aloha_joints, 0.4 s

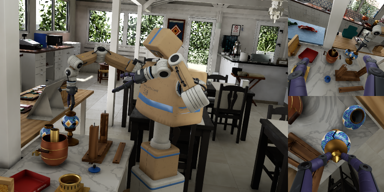R joints 119 46 -135 80 -70 23 -151, 430 -451 250, 0 0 -100, 3 -100 0, 19, tips 0 -17 145, 0 18 146. L joints 90 52 -35 142 -75 -2 -112, 377 122 530, 58 -71 -40, -61 -71 35, 126, tips 0 75 146, 0 -74 147. Torso joints 543. Base. Camera 1002 1352 792, -52 -83 -22, -85 51 8
[1.569, 0.899, -0.606, 2.483, -1.303, -0.040, -1.953, 1.00, 0.000, 0.075, 0.146, 0.000, -0.074, 0.147, 2.082, 0.800, -2.354, 1.395, -1.219, 0.397, -2.638, 0.15, 0.000, -0.017, 0.145, 0.000, 0.018, 0.146, 0.543, 0.000, 0.000, 0.000]

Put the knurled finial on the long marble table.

[1.569, 0.899, -0.606, 2.482, -1.304, -0.040, -1.954, 1.00, 0.000, 0.075, 0.146, 0.000, -0.074, 0.147, 2.118, 0.789, -2.380, 1.398, -1.225, 0.425, -2.829, 0.03, 0.000, 0.003, 0.136, 0.000, -0.011, 0.131, 0.543, 0.000, 0.000, 0.000]
